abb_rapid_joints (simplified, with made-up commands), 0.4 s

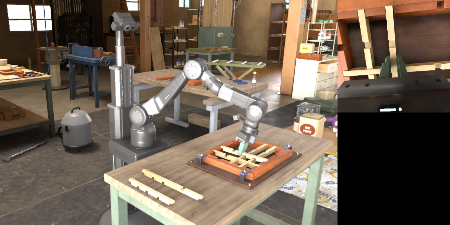R joints -20 55 51 4 89 14, 641 163 50, -26 -3 -97, -11 99 0, 13. Torso joints 401. Base. Camera 1544 -1032 670, -74 61 -28, 63 77 1
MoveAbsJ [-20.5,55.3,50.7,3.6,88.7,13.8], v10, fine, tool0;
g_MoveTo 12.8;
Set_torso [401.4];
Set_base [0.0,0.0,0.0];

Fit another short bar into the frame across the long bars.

MoveAbsJ [-20.4,57.0,49.4,4.0,89.8,13.7], v20, fine, tool0;
g_MoveTo 0.0;
Set_base [-0.1,0.1,0.0];
